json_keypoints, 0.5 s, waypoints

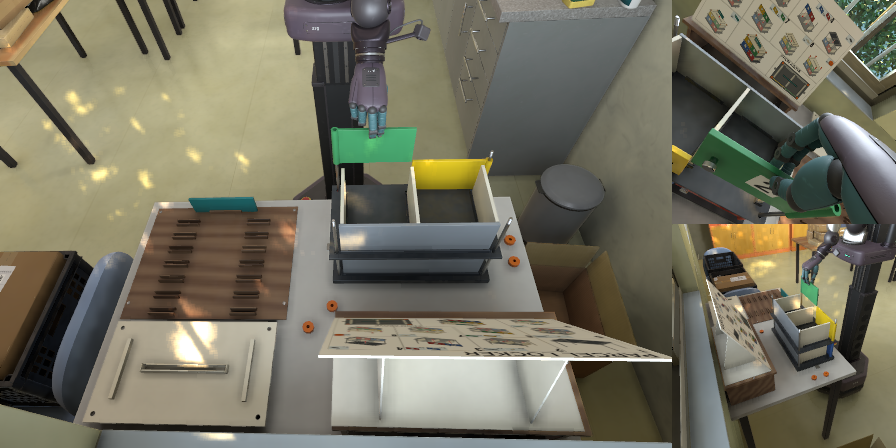R 394 104 331, 2 -2 -100, 100 -1 2, 3, tips 15 37 124, 24 55 125, 7 55 125, -10 43 56, -22 42 51. Base. Camera 1056 71 917, -57 -6 -82, -3 100 -6
{"arm": {"points": [392.4, 107.1, 451.3, 382.8, 104.6, 331.2, 405.6, 104.4, 331.5], "thumb": [15.2, 37.2, 124.3], "index": [23.7, 54.8, 125.4], "middle": [7.2, 55.2, 125.3], "ring": [-10.1, 43.3, 55.6], "little": [-22.0, 42.1, 50.7]}, "base": [0.0, 0.0, 0.000]}

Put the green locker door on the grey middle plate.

{"arm": {"points": [391.4, 101.3, 385.9, 384.0, 102.0, 265.7, 404.0, 101.5, 266.2], "thumb": [16.8, 50.8, 119.4], "index": [22.6, 48.2, 123.3], "middle": [5.7, 48.1, 121.7], "ring": [-10.4, 42.7, 55.9], "little": [-21.6, 42.1, 50.6]}, "base": [0.2, -0.2, 0.000]}
